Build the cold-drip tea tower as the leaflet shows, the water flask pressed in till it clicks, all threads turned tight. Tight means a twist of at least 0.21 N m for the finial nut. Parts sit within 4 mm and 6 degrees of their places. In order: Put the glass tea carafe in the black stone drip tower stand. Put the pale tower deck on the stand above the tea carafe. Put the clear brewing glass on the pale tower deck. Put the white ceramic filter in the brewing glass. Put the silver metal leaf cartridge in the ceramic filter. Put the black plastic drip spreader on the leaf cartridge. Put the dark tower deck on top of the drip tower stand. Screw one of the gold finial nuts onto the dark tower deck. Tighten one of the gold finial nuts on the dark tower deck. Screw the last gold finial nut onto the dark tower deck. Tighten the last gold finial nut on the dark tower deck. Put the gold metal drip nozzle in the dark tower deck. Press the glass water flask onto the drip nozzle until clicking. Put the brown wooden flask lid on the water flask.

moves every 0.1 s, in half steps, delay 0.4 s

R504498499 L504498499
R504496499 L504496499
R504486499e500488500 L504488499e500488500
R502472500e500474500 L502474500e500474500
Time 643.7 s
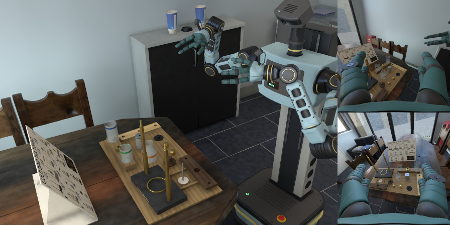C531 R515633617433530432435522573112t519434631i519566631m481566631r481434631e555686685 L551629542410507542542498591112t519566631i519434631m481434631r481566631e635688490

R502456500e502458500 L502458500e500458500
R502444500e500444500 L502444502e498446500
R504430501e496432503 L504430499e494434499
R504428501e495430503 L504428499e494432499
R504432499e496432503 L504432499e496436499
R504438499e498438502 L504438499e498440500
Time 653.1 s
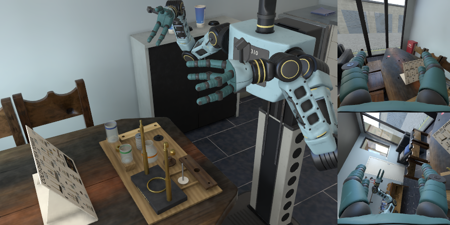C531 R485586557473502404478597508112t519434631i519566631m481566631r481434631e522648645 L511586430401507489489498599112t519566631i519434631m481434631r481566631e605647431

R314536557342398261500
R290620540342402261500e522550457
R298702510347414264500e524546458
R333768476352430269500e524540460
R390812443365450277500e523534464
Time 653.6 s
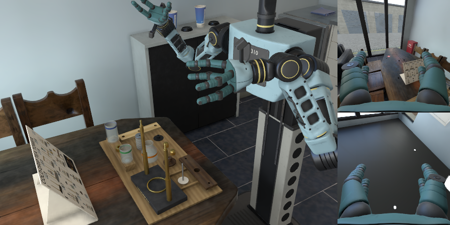C531 R476566560476433430593505464112t519434631i519566631m481566631r481434631e525656639 L511586430401507489489498599112t519566631i519434631m481434631r481566631e605647431

R448838429386470287500e524530468
R496852442413492300500e526524476
R529850473443510316500e530518486
R554822505470518337500e529512492
R570770522486518364500e525510495
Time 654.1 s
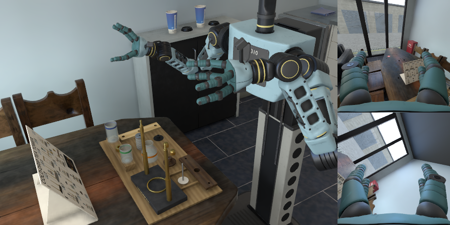C531 R440609559413472458498419558112t519434631i519566631m481566631r481434631e530666630 L511586430401507489489498599112t519566631i519434631m481434631r481566631e605647431

R573702526494514395500e520506496
R561632520497508427500
R539572512499504457500
hold
R507510503
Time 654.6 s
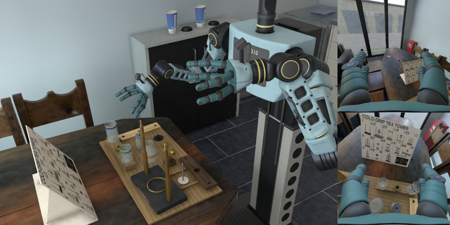C531 R446674556429557460443485581112t519434631i519566631m481566631r481434631e537670627 L511586430401507489489498599112t519566631i519434631m481434631r481566631e605647431

hold
R500500502502500500500
hold
R504500501t500508500i500492500m500492500r500508500
R515506503t500512500i500488500m500488500r500512500
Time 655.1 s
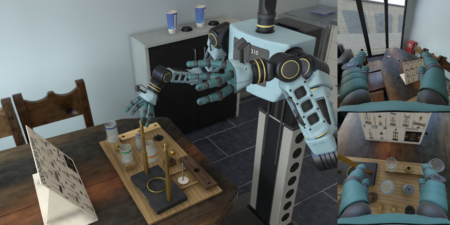C531 R453687558444573461443501582112t519434631i519566631m481566631r481434631e539670627 L511586430401507489489498599112t519566631i519434631m481434631r481566631e605647431

R527520503t500511500i500488500m500488500r500511500
R545548501500502500500t500504501i500493502m500493502r500507502
R559574500500504500500t500501500i500500499m500500499r500500499
R574594503500508502500t500506501i500491501m500491501r500509501
R577600506500510502500t500522500i500468499m500468499r500532499
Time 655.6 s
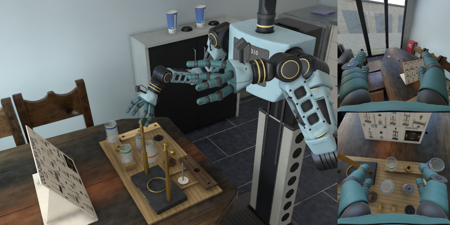C531 R454688558444573461443500582098t519443631i519558632m481558631r481442632e539670627 L511586430401507489489498599112t519566631i519434631m481434631r481566631e605647431

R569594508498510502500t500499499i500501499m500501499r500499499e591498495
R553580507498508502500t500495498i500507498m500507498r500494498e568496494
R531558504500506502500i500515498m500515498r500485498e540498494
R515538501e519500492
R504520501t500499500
